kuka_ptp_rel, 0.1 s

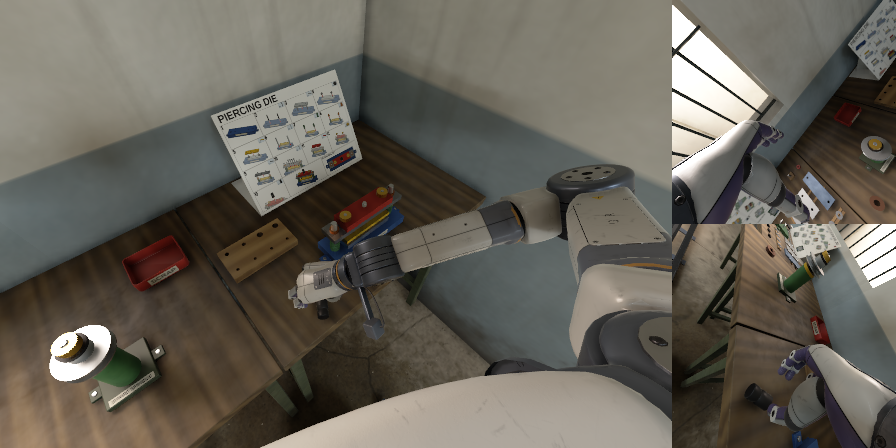R joints 63 51 -101 126 33 -40 13, 397 -86 919, 25 -5 -97, 25 97 1, 44, tips 15 17 124, 24 76 125, 6 76 125, -10 40 66, -21 39 59. L joints -1 86 58 103 92 -110 10, 357 515 1380, 0 0 -100, -100 0 0, 96, tips 15 12 123, 21 -106 124, 4 -106 125, -13 -107 122, -28 -104 102. Torso joints 811. Base. Head -20 51. Camera 121 -27 1518, 60 -22 -77, -35 -94 0

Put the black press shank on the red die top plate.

R: PTP_REL {A1 -0.57, A2 0.08, A3 0.17, A4 0.26, A5 -0.99, A6 -0.45, A7 0.34}
L: PTP_REL {A1 0.05, A2 -0.02, A3 0.06, A4 0.09, A5 0.02, A6 -0.09, A7 0.07}
